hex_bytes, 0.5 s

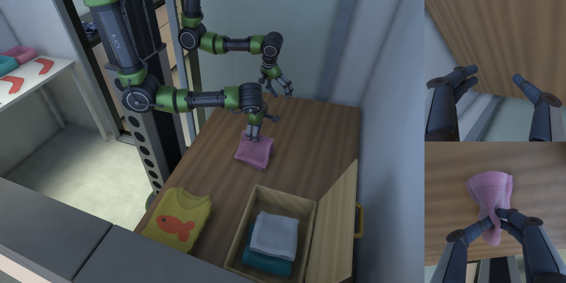R 115 696 740, -1 100 -1, -47 -1 -88, 0, tips 0 -8 142, 12 9 144, -12 10 145. L 260 676 984, 44 87 -24, -55 47 69, 60, tips 0 39 145, 12 -38 146, -12 -38 147. Base. Camera 813, -5 69 72, 100 7 0

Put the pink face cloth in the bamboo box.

80B825651800800800FFF8008008008007F38058007F380280080080080080080085C800800800800800800800800800800800800
